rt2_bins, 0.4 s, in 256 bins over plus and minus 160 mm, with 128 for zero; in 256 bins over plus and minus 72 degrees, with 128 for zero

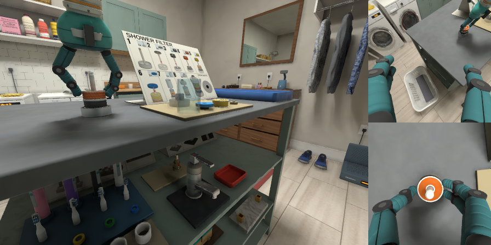R 584 -62 942, 35 3 -94, 6 -100 -1, 45, tips 0 -32 146, 12 31 147, -12 31 147. L 399 287 1136, 72 -33 -61, -55 -81 -21, 126, tips 0 75 145, 12 -74 147, -12 -74 147. Base. Head -33 15. Camera 173 -51 955, 81 -53 -26, -55 -84 0

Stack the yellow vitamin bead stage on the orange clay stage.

0 128 128 148 128 128 128 138 128 124 128 128 132 128 128 132 128 128 128 128 128 128 128 0 128 128 128 128 128 128 128 128 128 128 128 128 128 128
